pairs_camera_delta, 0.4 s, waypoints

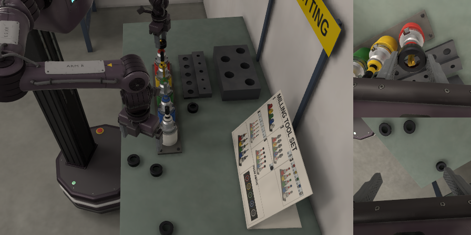R -108 70 1056, 0 63 78, 90 34 -28, 110. L -71 -341 1530, 1 63 78, 44 -70 56, 49. Base. Camera 1174, -1 -63 -78

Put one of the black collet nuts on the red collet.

R: position x=+0 y=+0 z=+0 rotation rx=+0.2 ry=+0.5 rz=+0.4 | L: position x=+1 y=+19 z=+23 rotation rx=-0.1 ry=-0.2 rz=+0.3 grip=-10 | base forward=+0 left=+0 turn_left=+0.0
